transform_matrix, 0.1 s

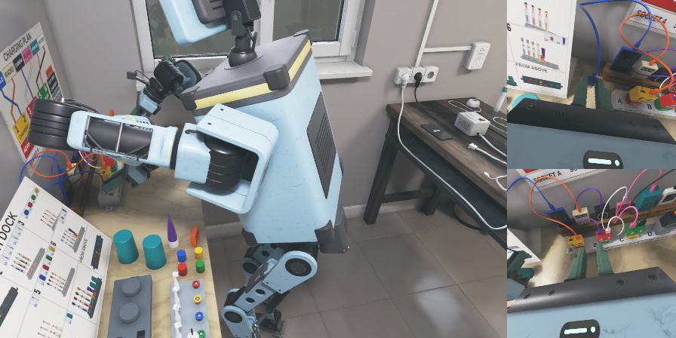R 499 -54 1046, 61 35 -71, 50 -87 0, 19. L 434 173 968, 74 43 -51, 50 -87 0, 15. Base. Camera -177 796 1580, 23 -78 -58, -96 -29 2
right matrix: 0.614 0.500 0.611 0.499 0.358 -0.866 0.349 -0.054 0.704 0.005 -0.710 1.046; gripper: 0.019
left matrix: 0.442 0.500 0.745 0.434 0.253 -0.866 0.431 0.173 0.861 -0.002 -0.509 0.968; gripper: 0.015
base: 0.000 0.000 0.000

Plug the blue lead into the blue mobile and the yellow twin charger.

right matrix: 0.616 0.499 0.610 0.504 0.359 -0.867 0.347 -0.114 0.702 0.005 -0.713 1.050
left matrix: 0.441 0.497 0.747 0.472 0.253 -0.868 0.428 0.131 0.861 0.000 -0.509 0.965; gripper: 0.000
